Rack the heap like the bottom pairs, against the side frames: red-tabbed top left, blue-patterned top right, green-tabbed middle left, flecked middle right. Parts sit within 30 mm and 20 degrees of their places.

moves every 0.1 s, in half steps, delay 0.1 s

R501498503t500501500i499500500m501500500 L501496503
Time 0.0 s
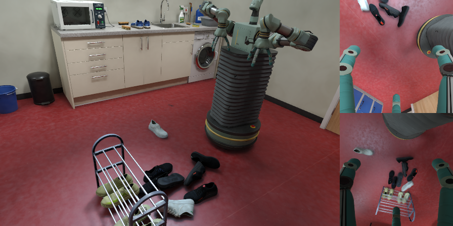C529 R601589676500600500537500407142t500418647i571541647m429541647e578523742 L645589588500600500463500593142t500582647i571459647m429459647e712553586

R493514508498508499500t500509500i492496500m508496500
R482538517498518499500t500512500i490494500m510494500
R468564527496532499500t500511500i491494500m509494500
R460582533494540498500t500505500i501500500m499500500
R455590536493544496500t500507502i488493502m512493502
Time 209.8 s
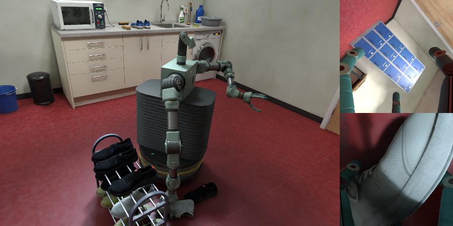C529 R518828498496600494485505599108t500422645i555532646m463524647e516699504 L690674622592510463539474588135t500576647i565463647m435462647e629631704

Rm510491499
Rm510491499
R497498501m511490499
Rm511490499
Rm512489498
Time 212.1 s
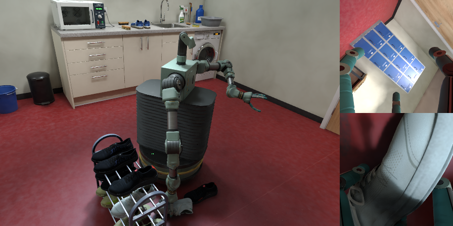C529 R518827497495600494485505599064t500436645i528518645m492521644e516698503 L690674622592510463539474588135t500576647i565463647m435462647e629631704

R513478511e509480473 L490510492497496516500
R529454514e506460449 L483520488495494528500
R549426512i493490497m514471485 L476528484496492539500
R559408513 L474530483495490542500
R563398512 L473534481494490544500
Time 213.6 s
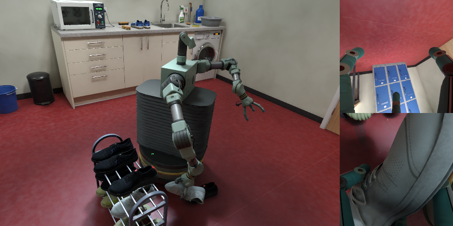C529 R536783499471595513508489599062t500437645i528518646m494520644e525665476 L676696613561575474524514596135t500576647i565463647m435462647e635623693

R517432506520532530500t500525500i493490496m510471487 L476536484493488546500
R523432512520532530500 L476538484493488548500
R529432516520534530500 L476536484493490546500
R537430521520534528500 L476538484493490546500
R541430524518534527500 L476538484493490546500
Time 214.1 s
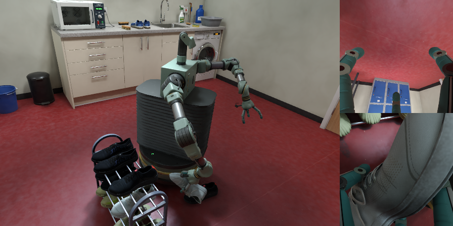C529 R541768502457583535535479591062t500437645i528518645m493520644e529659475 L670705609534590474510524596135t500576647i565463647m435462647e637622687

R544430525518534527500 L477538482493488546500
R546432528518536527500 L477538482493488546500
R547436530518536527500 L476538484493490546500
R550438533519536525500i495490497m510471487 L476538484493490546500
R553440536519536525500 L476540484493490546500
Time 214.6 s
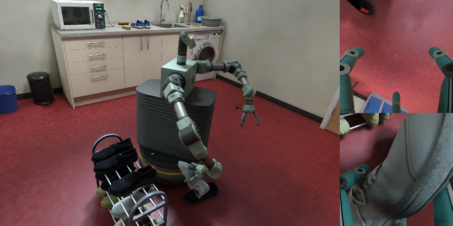C529 R551753509455566560564478573062t500437645i527518645m493520644e535658476 L664715605501596471491529595135t500576647i565463647m435462647e639627681

R555442537519536525500 L476540484493488546500
R553444536519536525500 L475540486493488546500
R555446539521534526500 L478536484493490542500
R555450539521534526500 L479532487492492537500
R554454541518536527500 L483524488495494528500
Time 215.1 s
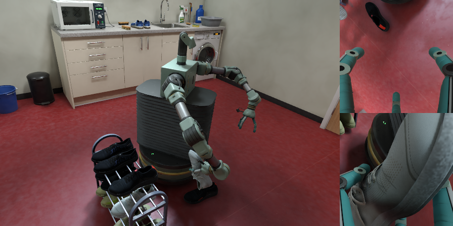C529 R562742516461549578583482553062t500437645i528518645m493520644e539659478 L659722601475591466475528593135t500576647i565463647m435462647e639636675

R554458541518536527500m509471488 L489514494496496518500
R552460540518536527500
R552462540519534525500 L497498501
R552466540519536525500
R550470540519536525500
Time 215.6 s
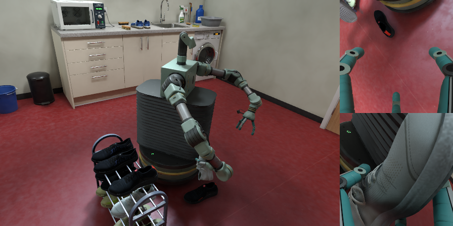C529 R574734525475531592596494528062t500437645i527518645m493520645e542663481 L657725600466587463470527592135t500576647i565463647m435462647e639642672

R550474540518536527500
R546480538520534528500
R546484538520534528500
R544488538520534528500
R544488538518534529500
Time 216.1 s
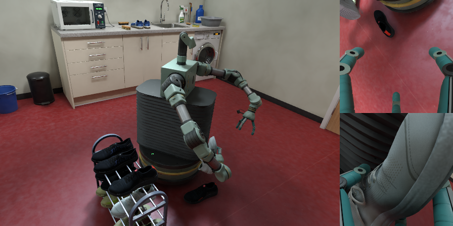C529 R585729533495513599599512503062t500437645i527518645m493520645e542668483 L657725600466587463470527592135t500576647i565463647m435462647e639642672

R541490536520534530500
R541494536520532530500t500525500i496489498m508471489
R537502533520532530500
R536506533520532530500
R532510531520532530500
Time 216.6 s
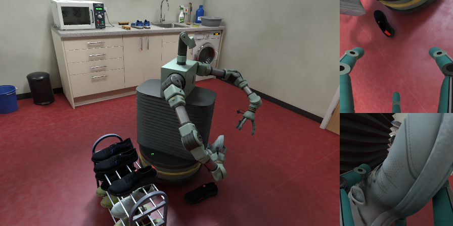C529 R596729542520499598591537481062t500437645i528518646m492520645e539675486 L657725600467587463470527592135t500576647i565463647m435462647e639642672

R532514530519532532500
R532516530519532532500
R531518529519532532500e491526516
R529520526519530532500
R526526523519530532500
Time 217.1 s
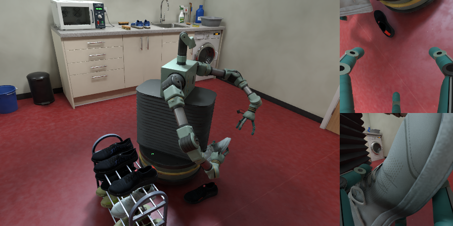C529 R603732547541493591576557470062t500437645i528518646m492520645e536680489 L657725600467587463470527592135t500576647i565463647m435462647e639642672

R526530523521530532500
R524534523521530532500
R525534521520528534500
R525536521520528534500e496526524
R527536519520528534500
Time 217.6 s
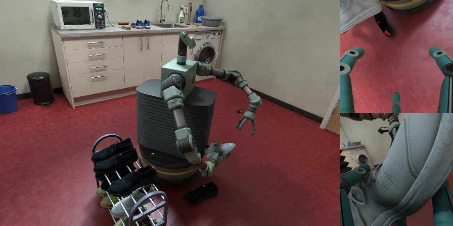C529 R609739551561492579553578467062t500437645i528517646m493520645e534686494 L657725600467587463470527592135t500576647i565463647m435462647e639642672

R528540518519528533500
R529542516519528533500i496489497m507471490
R529542514518528535500
R532540512518528535500
R535538514518528535500
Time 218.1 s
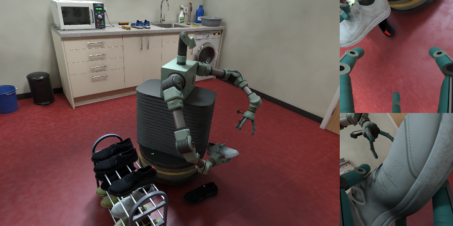C529 R617750554578501562522594472062t500437645i528518646m492520645e533692500 L657725600467587463470527592135t500576647i565463647m435462647e639642672

R542536514519530533500
R548534516519530533500
R556528514519532533500
R566520517516532535500
R576510519515532532500
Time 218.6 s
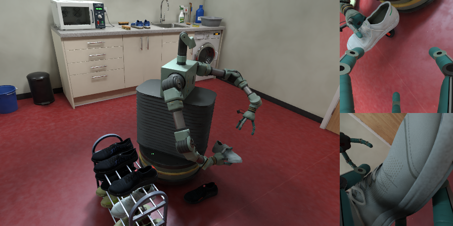C529 R627757557588512546495598482062t500437645i528518646m492520645e534697506 L657725600467587463470527592135t500576647i565463647m435462647e639642672

R585502524515534530500
R591492530514534528500
R593486532513532523500m506470490
R580482531513526519500e508544604
R566482524510522514500e519526584
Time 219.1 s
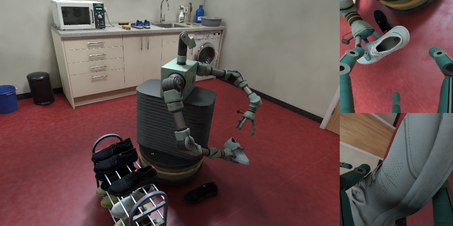C529 R646758562592527527473596496062t500437645i528517646m492520645e536704520 L657725600466587463470527592135t500576647i565463647m435462647e639642672

R549484518508516509500e531508548
R530488512504510506500e529496520
Re519496506
hold
hold
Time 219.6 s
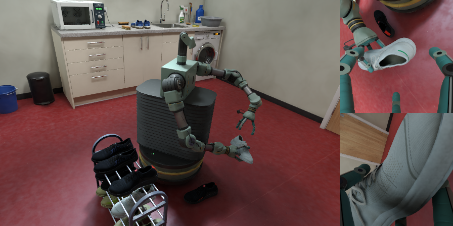C529 R654756565593532519467594503062t500437645i528517646m492520645e540707531 L657725600466587463470527592135t500576647i565463647m435462647e639642672

hold
hold
hold
R498494499 L501498498
R496494499
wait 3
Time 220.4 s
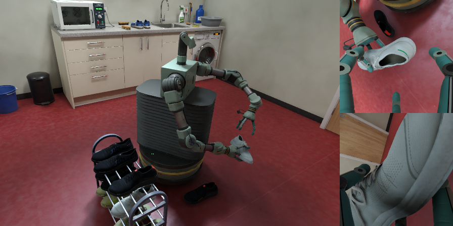C529 R654756564593532519467594503062t500437645i528517646m492520645e540707530 L657725600466587463470527592135t500576647i565463647m435462647e639642672

L490530497499504497500e499518485
L482562492499508496500
L475586487497510495500
L473584481497508497500
L473576479499506497500
L473566474
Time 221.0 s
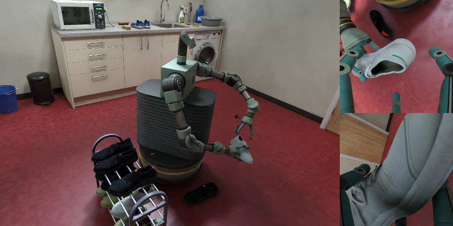C529 R654756564593532519467594503062t500437645i528517646m492520645e540706530 L654737598466587464475529592135t500576647i565463647m435462647e638650668

L474560477
L478550478
L485532487
Rt500524500i497488497m505470490
hold
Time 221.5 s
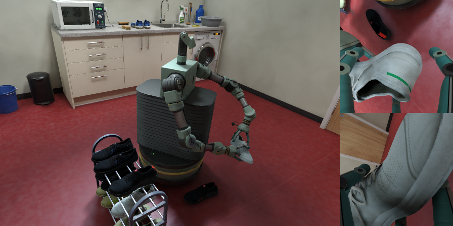C529 R654756564593532519467594503062t500437645i528517646m492520645e540706530 L649750593466587464477529593135t500576647i565463647m435462647e635659662

L496498499
hold
hold
L498496499
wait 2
L500494500
hold
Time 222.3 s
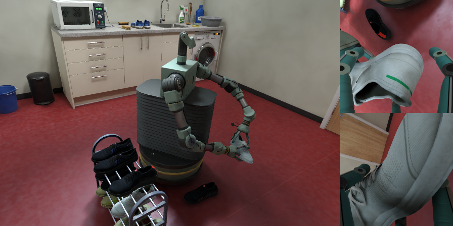C529 R654756564593532519467594503062t500437645i528517646m492520645e540706530 L649751593466587464477529593135t500576647i565463647m435462647e635659661

hold
L498496499
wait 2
Lt500491500i493504500m507504500
Lt500488500i490506500m510506500
Lt500489500i490505500m509506500
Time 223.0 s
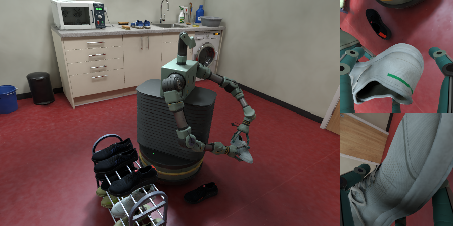C529 R654756564593532519467594503062t500437645i528517646m492520645e540706530 L649750593466587464477529593131t500574647i563464647m436463647e635659661

Lt500494499i490505499m509505499
Lt500496500i490506500m509505500
Lt500496500i490506500m510506500
Lt500494500i489506500m511506500
Lt500504500i490506500m510506500
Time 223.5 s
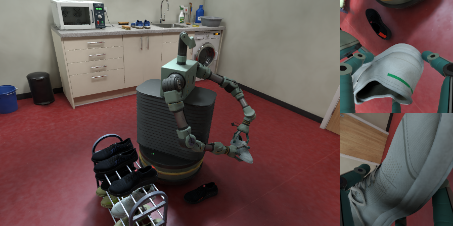C529 R654756564593532519467594503062t500437645i528517646m492520645e540706530 L649750593466587464477529593099t500561647i547473647m452472647e635659661

Li490506500m510506500
Lt500500499i500501500m501500500
Lt500481499i482509496m518509496
Lt500466496i466518487m535519488
Lt500458492i455525477m546526478
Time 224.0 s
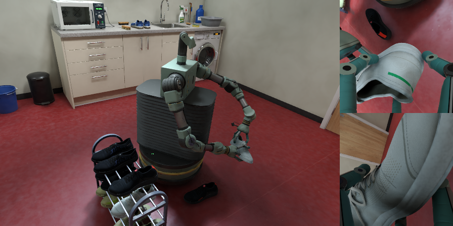C529 R654756564593532519467594503062t500437645i528517646m493520645e540706530 L649751593466587464477529593086t500559646i540478646m458477646e635659661

Lt500461492
hold
Lt500463493m546525478
Li459522479
hold
